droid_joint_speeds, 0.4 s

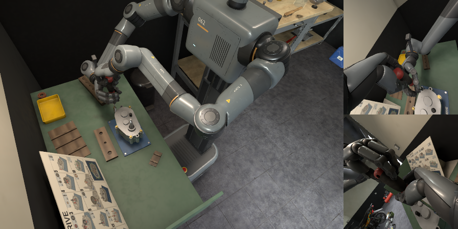R joints 21 58 -57 73 -10 74 141, 455 -180 1083, -55 83 0, 83 55 0, 5, tips 17 36 124, 24 58 125, 6 57 124, -14 58 121. L joints 69 21 -73 104 48 -63 41, 471 -201 1139, 0 1 -100, -54 84 0, 20, tips 19 -30 123, 25 -69 125, 6 -65 123, -13 -40 64. Torso joints 843. Base. Camera 698 392 1807, -42 -39 -82, -77 63 10

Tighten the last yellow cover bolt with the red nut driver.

[0.00, 0.00, 0.00, 0.01, 0.00, -0.01, 0.00, 0.95, 0.000, 0.000, 0.000, 0.000, 0.000, 0.000, 0.000, 0.000, 0.000, 0.000, 0.000, 0.000, 0.10, 0.05, 0.09, -0.18, 0.87, 0.27, -1.33, 1.00, -0.001, -0.004, -0.001, 0.000, 0.007, -0.001, 0.000, 0.002, -0.001, 0.000, 0.000, -0.009, 0.000, 0.000, 0.000, 0.000]
